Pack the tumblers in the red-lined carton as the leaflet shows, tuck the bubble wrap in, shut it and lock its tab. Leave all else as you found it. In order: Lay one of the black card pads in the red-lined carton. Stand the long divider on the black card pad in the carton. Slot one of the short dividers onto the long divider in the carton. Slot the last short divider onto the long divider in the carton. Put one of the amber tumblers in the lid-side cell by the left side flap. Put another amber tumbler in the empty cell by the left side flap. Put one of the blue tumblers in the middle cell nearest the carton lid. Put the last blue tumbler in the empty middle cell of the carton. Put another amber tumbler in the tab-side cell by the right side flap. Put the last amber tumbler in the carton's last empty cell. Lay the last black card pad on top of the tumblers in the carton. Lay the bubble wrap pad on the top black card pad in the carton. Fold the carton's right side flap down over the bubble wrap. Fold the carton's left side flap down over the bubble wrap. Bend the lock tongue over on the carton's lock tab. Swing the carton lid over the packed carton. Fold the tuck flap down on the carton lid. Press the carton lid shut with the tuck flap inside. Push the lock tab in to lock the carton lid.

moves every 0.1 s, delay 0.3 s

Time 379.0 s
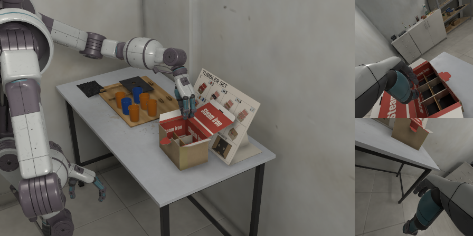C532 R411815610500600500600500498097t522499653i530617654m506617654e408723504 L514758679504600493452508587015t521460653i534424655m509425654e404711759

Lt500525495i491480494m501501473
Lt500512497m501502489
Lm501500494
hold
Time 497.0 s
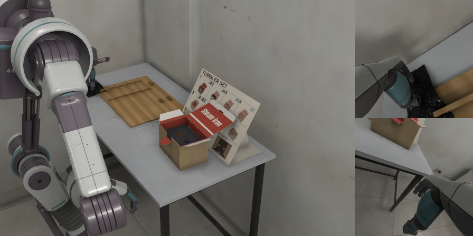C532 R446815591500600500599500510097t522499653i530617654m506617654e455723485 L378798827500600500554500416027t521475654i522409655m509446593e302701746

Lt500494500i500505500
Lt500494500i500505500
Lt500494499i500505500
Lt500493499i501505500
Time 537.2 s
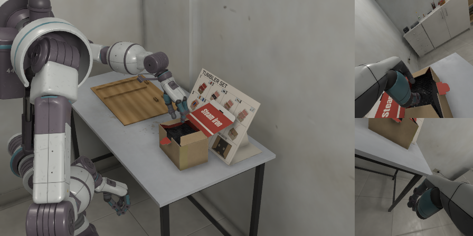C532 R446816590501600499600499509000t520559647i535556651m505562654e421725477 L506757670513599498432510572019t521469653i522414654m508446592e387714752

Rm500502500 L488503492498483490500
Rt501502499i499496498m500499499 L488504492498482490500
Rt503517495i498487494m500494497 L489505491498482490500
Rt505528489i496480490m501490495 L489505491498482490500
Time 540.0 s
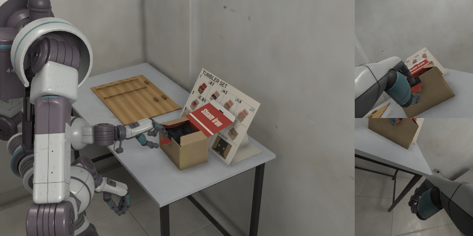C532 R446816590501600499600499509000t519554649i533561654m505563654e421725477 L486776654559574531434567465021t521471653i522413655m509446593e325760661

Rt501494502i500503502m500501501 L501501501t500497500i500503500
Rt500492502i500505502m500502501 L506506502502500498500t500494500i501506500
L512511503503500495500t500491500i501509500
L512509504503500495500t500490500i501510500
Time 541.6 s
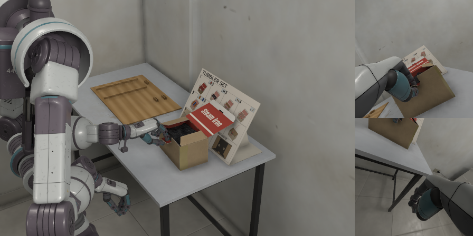C532 R446816589501600499600499509000t518553649i533564655m504565655e421725477 L489778655555578529431562463000t522453652i524428655m509446588e330761662

Rt505528487i497481490m501490494 L506496502490501518500t501494498i501505498m500499498e542504523
Rt503518492i497490495m501493496 L506497503490500518500m500500497e544501529
Rt503508497i500495498m501496498 L505499502491500516500t501496499i501503499m500500496e541499527
Rt504501499i504498499m501498499 L504500501495500511500t500498500i500502500m500500497e527499518
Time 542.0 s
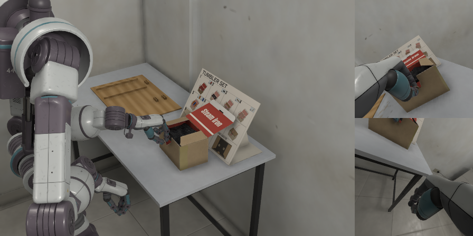C532 R446816590501600499600499509000t519554649i534560653m505563654e421725478 L490777655534592518419539456000t521452653i525432654m509446586e342763668

Rt501493502i500504502m500501501
Rt500491503i500506503m500502501 Lt500498499i500500501m500499500
Rt500492502 Lm500500502
Rt500495501 Lt501499500i500499500m500500503
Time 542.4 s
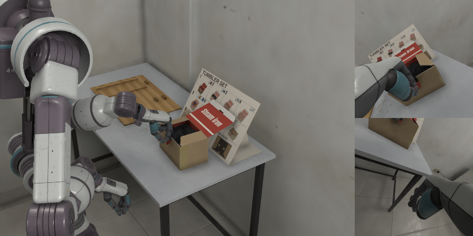C532 R446816590501600499600499509000t518557648i533559653m504564654e421725478 L491776656515599508413517454000t522452653i525433654m509446582e357763677

Rt502510497i499492496m501496498 Lm500500504
Rt504523492i498483492m501491496 Lt501500500m500500504
Rt505528488i497481490m502490494 L501502500500500500500m500500504
Rt504519492i496489494m501493496 Lt500500499
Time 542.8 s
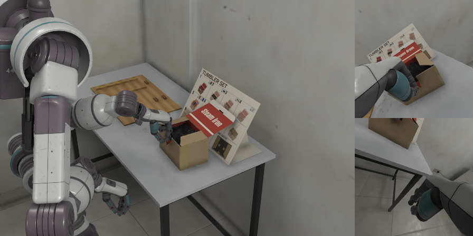C532 R446816590501600499600499509000t518548650i533566656m504565655e421725477 L490776655514599508413516454000t521453653i525432655m509445584e358763678

Rt503509496i499494497m501495498 L500500500503500494500t500499500m500500499
Rt504502499i504497499m501497499 L499499500507499487500t500499500
Rt501494501i500503502m501500500 L496498499509499483500t500500501m500500498
Rt500490503i500506503m500502501 L495499498510499482500t500501500i500499500
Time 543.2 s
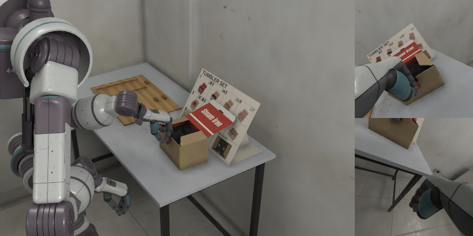C532 R446816590501600499600499509000t516558648i528560653m504564654e421725477 L491776655514599507413515454000t522453653i525432654m509445589e358763678

Rt500490503 L495501498510500481500t500502500i500499500
L496504498510500481500t500503500i500497500e470495502
Rt501500500i500499499m500499499 L497505499510500481500t500506500i499494500m500500501e474495503
Rt503515495i499490495m501494497 L499506500510500481500t500509500i499490500m500500504
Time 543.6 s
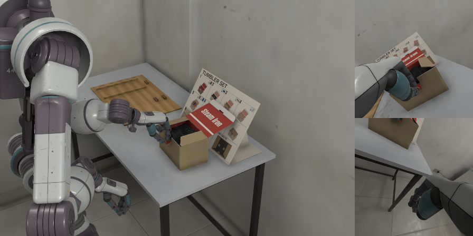C532 R446816590501600499600499509000t518556648i532562654m504564655e421725477 L490775655532593517418536456000t522454653i525431655m509445587e348762678

Rt505527490i498483492m502490495 L502507500508501486500t500511500i498488500m500500505
Rt504525489i497485492 L506506502505501491500t500511500i498488500
Rt503514494i496492496m501495497 L510503505t500508500m500500502
Rt501503498i497501500m500496498 L511500506499500501500
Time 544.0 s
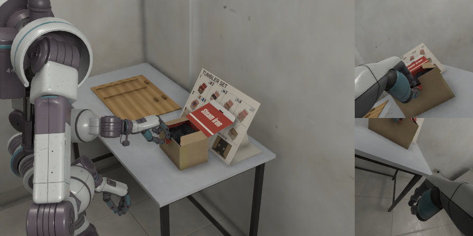C532 R446816590501600499600499509000t519552649i533561654m504564654e421725477 L490776655553580529430560462004t522460653i524425654m509445588e338761678

Rt500496501i497504502m500499499 L509496505497500505500m500500501
Rt499490503i499507503m500501501 L505493503495500509500
Rt500489503i500506503 L502492501494500511500
Rt500490503m500501501 L503491502493500513500
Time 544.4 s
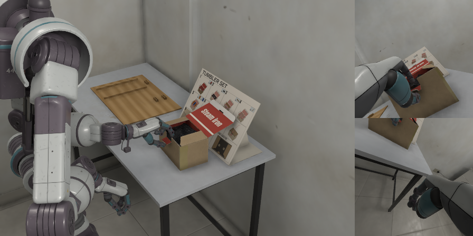C532 R446816590501600499600499509000t519560647i534557652m504563654e421725477 L493777657559575531434566465021t521471653i522413654m509445592e338761679

L506491503492500514500e524503503
Rt500500501i499498499m500499499 L508491504492500515500e530503503
Rt502514495i498489495m501495497 L507493503493500514500e529503502
Rt505526489i498482491m501491495 L507495503493500512500
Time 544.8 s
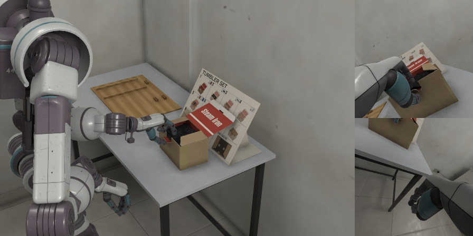C532 R446816590501600499600499509000t519551650i533565655m504564655e421725478 L495775658547584525426554460022t521472653i522413654m509445592e344762678

Rt505526489i497483492m501491496 L506496503494500511500
Rt503515494i496493497m501494497 L506496503495501510500
Rt501502499i498499500m502497499 L504497502496501507500
Rt502495501i503501501m502498499 L502498501498500504500
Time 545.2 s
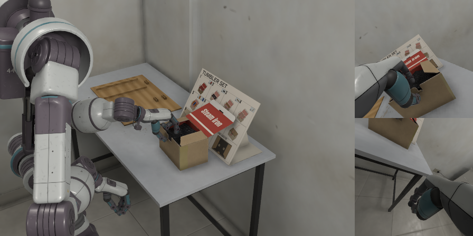C532 R446816590501600499600499509000t519556648i535558652m504563653e421725478 L497772659531594516417535456022t521472653i522413654m509445592e355763679

Rt500488504i501506503m501501501 L497495499498499504500e510498507
Rt499488504i501507503 L493491496496500508500e519496518
Rt499488503 L496484498493500512500e534493524
Rt498488503i502506502 L502479501491500516500e548491523
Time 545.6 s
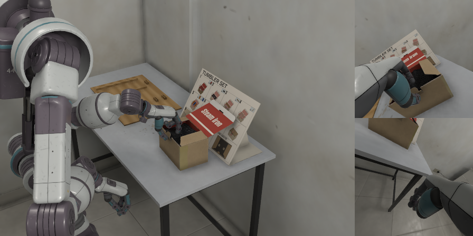C532 R446816590501600499600499509000t519561647i533558653m504564654e421725477 L498771659521597511414524455022t521472653i522413654m509445592e361763679

Ri502507502m500502501 L508476504492500516500e551490515
Rt498489502 L510480504493500514500e544492505
Ri502506501 L507488503495500509500e528496499
Rt500499500i500501500m500499499 Le513499498
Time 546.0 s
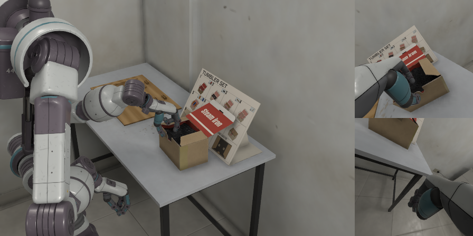C532 R446816590502600499600499509000t518558647i533559654m505563654e421725477 L496766658507600503412508453022t521472653i522413654m509445593e373761686

Rt503515496i499493497m501495497
Rt505526491i498486493m501491495
Rt505525490i498488493m501491495
Rt503515494i498498498m501494497 L501500500
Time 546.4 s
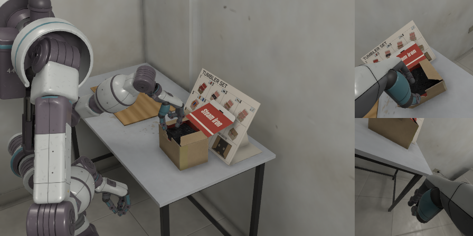C532 R446816589501600499600499509000t517548649i533561655m505565655e421725477 L498761659494600496412493453022t521472653i522413654m509445593e384759687

Rt502506498i499503501m501496499
Rt501497501i499507503m501498499
Rt500491503i499509504m501500500
Rt500490503i500508503
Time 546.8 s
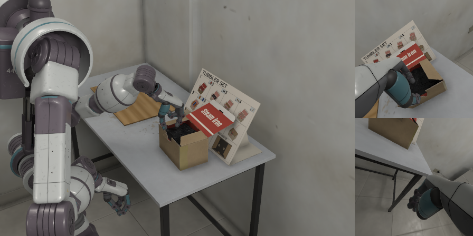C532 R446816590501600499600499509000t518559647i534553651m504564654e421725477 L498760659494600496412493453022t521472653i522413654m509445593e385759687

Ri501506502m500500501
Rm499500500 L499501500501500499500
Rt501507498i499494498m500497499 L497505500503500494500
Rt503521493i498486494m501492496 L496508500505501490500
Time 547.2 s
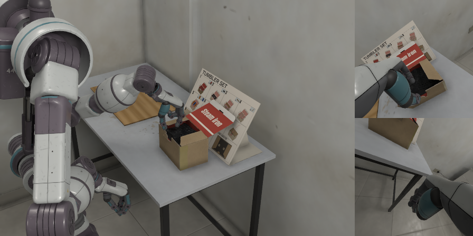C532 R446816590501600499600499509000t518554649i533563655m505565655e421725477 L498760659494600497412493453022t521472653i522413654m509445593e385759687

Rt505529488i497481490m502490494 L495511500507501488500
Rt504520492i497488494m501493496 L497511501506500490500
Rt504510495i501493496m501495497 L499512501503500494500
Rt505503499i505496499m501496498 L502510501501500497500
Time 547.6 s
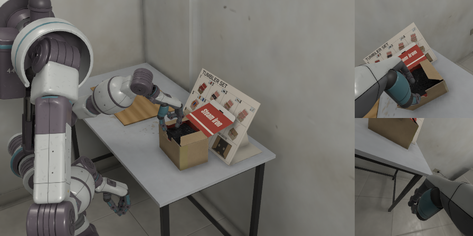C532 R446816590501600499600499509000t518552649i533561655m505564655e421725477 L498762660499600499412498453022t521472653i522413654m509445593e380759689

Rt501495501i500504502m500499500 L503509501
Rt500491503i499506503m500501501 L503508502
Rt500492502i500505502 L502507502
Ri500502501 L502507501
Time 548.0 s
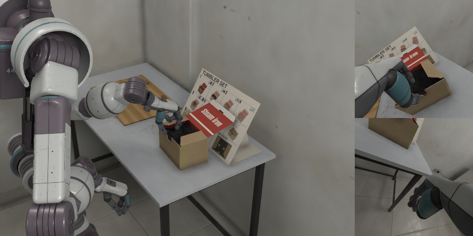C532 R446816590501600499600499509000t518557648i534558653m504564655e421725477 L498766660510599506412512454022t521472653i522413654m509445593e372760690

Rt502507498i499494497m501497498 L502507501
Rt504521493i498486494m501492496 L502505501
Rt505528488i497482490m501490494 L501503501
Rt503520492i498488494m501492496
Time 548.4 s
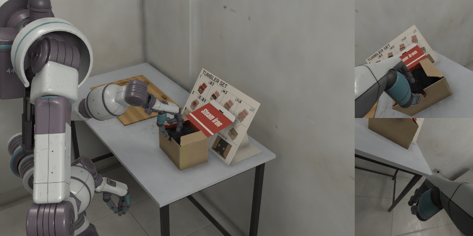C532 R446816590501600499600499509000t518549650i533564655m504565655e421725477 L499769661511599506412512454022t521472653i522413654m509445592e372760690

Rt503511495i501492496m501495497
Rt504503499i504496499m501497499 L499497499t500499500
Rt501495501i498504502m501500500 L496492498
Rt500491502i499507503m500501501 L494485497499500502500e507499501
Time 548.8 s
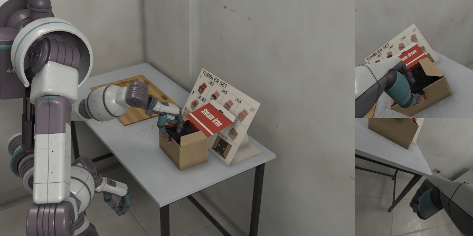C532 R446816590501600499600499509000t516557648i528561653m504564654e421725477 L499771661510599506412512454022t521472653i522413654m509445593e371760690

Ri500505502 L497480498496500507500e520497500
L501478500494500511500
Rt502506498i499494498m501497498 L504481501494500512500e535494499
Rt504520493i498486494m501492496 L503488500495500511500e530494505
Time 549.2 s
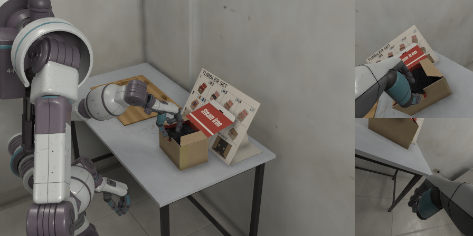C532 R446816590501600499600499509000t518555649i533562654m505565655e421725477 L498768660510599505412511454021t521471653i522413654m509445593e372760690

Rt505528488i497480490m501490494 L503493501e519495507
Rt504520492i497487493m501493496
Rt504511496i501491496m501496498
Rt504503499i504495498m502498499 L499499500
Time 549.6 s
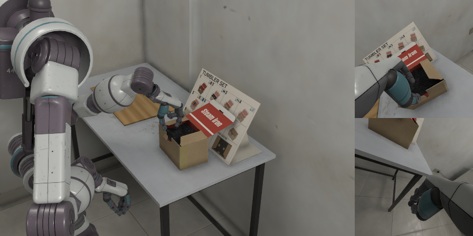C532 R446816590501600499600499509000t519554649i533561654m505563654e421725478 L498761660496600498412495453021t522471653i522413654m509445592e383758690

Rt501495501i499502501m501500500
Rt500491502i499505502m500502501
hold
hold
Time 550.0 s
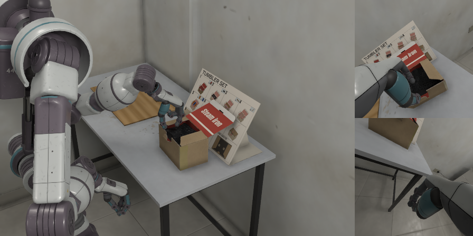C532 R446816590501600499600499509000t519557648i534560653m504563654e421725477 L498760660494600497412493453021t522471653i522413654m509445593e385758691

Rt502507498i499495498m501497498
Rt503521493i498486494m501493496 Lt500503500i500495501m499500503
Rt505528488i497481490m501490494 Lt499514502i500483502m499499519
Lt500529502i504470502m497477547
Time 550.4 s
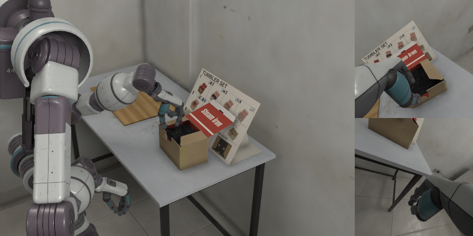C532 R446816590501600499600499509000t519549650i533564655m504565655e421725477 L498760660494600497412493453021t522471653i522413654m509445592e385757691

Rt505521489m502492496 Lt500534499i508467499m497439555
Rm502492496 Lt501527496m501436537
Rt507520490i505484493 Lt500516497i508489497m503452513
Rt507519489i506484493m501492496 Lm503476501
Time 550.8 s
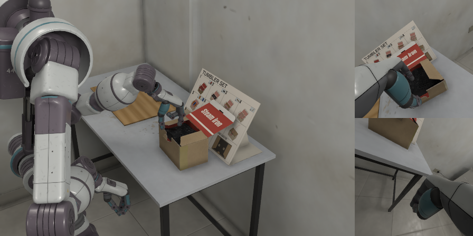C532 R446816590501600499600499509000t515556648i525563654m503563653e421725477 L498760660494600497412493453047t521486656i523394657m508443617e385757691

Rm502493497
Rt502511493i498497498m502494497 Lt500497501i501498499m501500499
Rt500500499i499501501m501498499 L502493499500501501500t500494502i500501500m500507500
Rt499494502i499505503m501500500 L506486498501502502500t500491501i500504499m500510500
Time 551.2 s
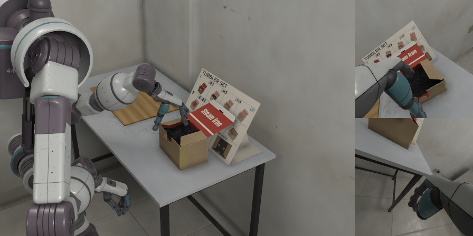C532 R446816590501600499600499509000t519562645i535555651m503563653e421725477 L498760660494600497412493453119t521514652i533375655m508374655e385757691

Rt498488505i499507504m501502501 L518484494503504505500t500489501i500505499m500511500
Rt498482506i500510504m501504502 L531489490506506510500t500489500i500505498m500511500
Rt497482506i501509503m500504502 L542495486508508514500t500490500i500506499m500511500
Rt497482506 L545499485509510515500t500490500i500508500m500511500
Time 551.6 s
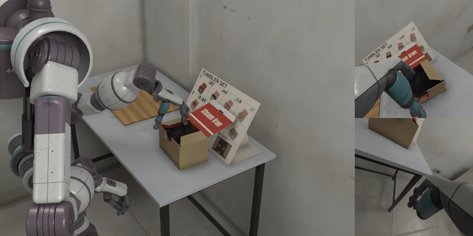C532 R446816590501600499600499509000t520565643i534557652m504561653e421725477 L499757660493600497411492455109t521508653i533379656m509378655e388757691

Ri502508502 L544503485509510515500t500490500i500509500m500511500
L543502485508510514500t500491500i500510500m500511500e560467495
L543502484508510514500t500491500i500510500m500510500e561458503
L543503485508510514500t500491500i500511500m500505500e561450507
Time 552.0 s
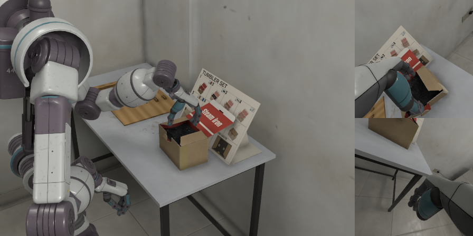C532 R446816590501600499600499509000t519563643i533560653m504563654e421725478 L513755656476597509409481462084t521494654i533388655m509392655e412749688

Ri502507504 L544504485508510514500t500498500i501500500m500501500e559446503
L542505485508509513500t500498500i500501500m500503500e556445496
L535503487506508510500t500502500i500501500m500501500e545452492
Rt500498501i499498499m501500500 L525502491504506507500t500497500i500505500m500502500e532462492
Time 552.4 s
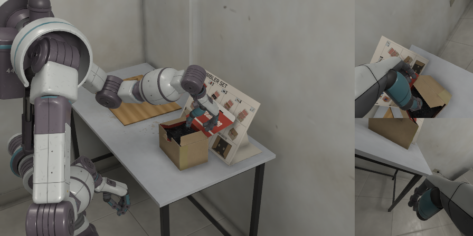C532 R446816590502600499600498509000t519563643i533560653m504563654e421725478 L527755651461589523410468470062t521484654i533399655m509404655e437733687

Rt503515496i497488496m501495497 L514501495501503503500t500496500i500505500e517478496
Rt505527491i497481492m501491495 L505501499500501501500t500493499i500502499m500503499
Rt504526490i496482491m501491495 Lt500499500i500501500m500501500
Rt502516494i496492496m501493497 Lt500499500i500501500
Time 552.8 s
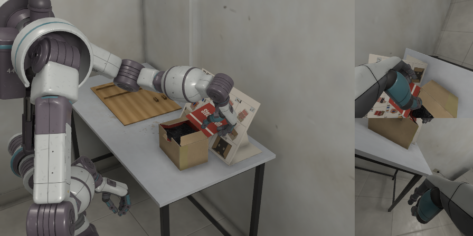C532 R446816590502600499600499509000t517547649i535566656m504565655e421725478 L543756646448576539415454477057t521482654i533403655m509406655e456713684

Rt501505498i499497499m502495498
Rt502499500i503500501m502496499 L500500499
Rt499491502i500505503m501499500
Rt498487503i500508503m500501501
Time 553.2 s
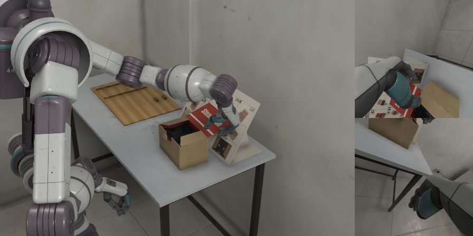C532 R446816590501600499600499509000t517561646i529557652m503565654e421725478 L544756646447575539415453477050t521478653i534406655m509407654e458711683

Ri501508502
Rt498489503i502507502
hold
Rt502508498i500497499m501496498 L501503501
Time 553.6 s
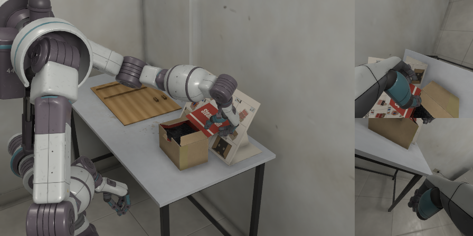C532 R446816590501600499600499509000t518558646i532559654m504564654e421725477 L544756645448576539415453477050t521477654i533407655m509407654e458711683

Rt504522492i499489494m501492495 L502511504e501496506
Rt506528488i497484491m501490494 L504521506e503492511
Rt504519492i497490495m501492496 L505527509e504488514
Rt504509497i501496499m501495498 L504528511499499499500e503487514
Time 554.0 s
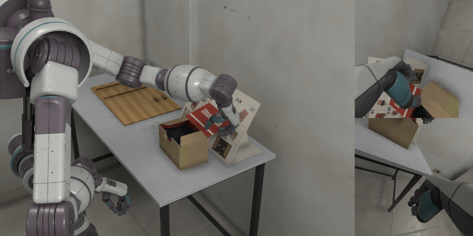C532 R446816590501600499600499509000t516548649i533561655m505565655e421725477 L544756645448576539415453477050t521477654i533407655m509407654e457711683

Rt504502500i505499501m502497499 L500520515e500487519
Rt501495502i500506503m501499500 L496510517e499488523
Rt500491503i500508503m500500501 L493499517e500486526
Rt500492502 L495487515499500499500e502480527
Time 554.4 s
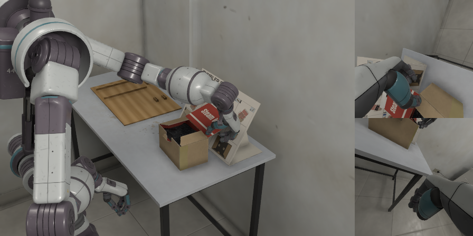C532 R446816590501600499600499509000t517558647i533556652m504564654e421725477 L546766649448575540415453477050t521477654i533407655m509407654e459707687

L501475510498499497500e505471526
Rt501500500i499500500m501499499 L503470506496496494500e503471527
Rt503515496i498490496m501495497 L502466504493494489500e495480531
Rt505526490i497482491m501491494 L498467504491492486500
